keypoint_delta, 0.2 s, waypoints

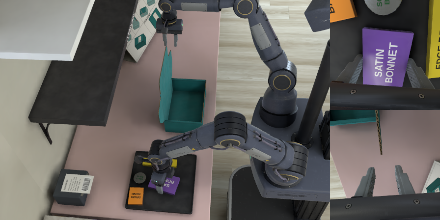R -64 1195 1321, -1 100 -1, -99 -1 14, 34. L -109 1393 733, 0 100 0, 34 0 94, 74. Base. Camera 1412, -6 78 62, 100 7 0

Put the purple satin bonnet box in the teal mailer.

R500500500 L500490500499500496502499504 B500500500
